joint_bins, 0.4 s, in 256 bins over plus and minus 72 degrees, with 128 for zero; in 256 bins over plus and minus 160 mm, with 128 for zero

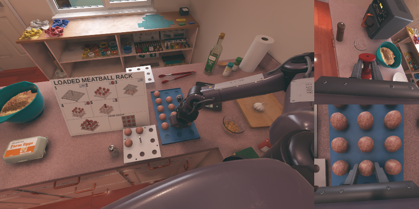R joints 82 63 -120 113 -45 -31 -40, 421 -278 30, 29 -5 -96, -16 -99 0, 38. L joints 117 97 -101 121 -77 -34 -8, 481 505 346, 61 42 -67, 77 -51 38, 21. Torso joints 903. Base. Head -23 53. Camera 123 -29 692, 55 -24 -80, -40 -92 0

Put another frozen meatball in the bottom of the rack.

136 123 135 136 112 131 135 80 128 128 128 128 128 128 128 22 128 128 128 128 128 128
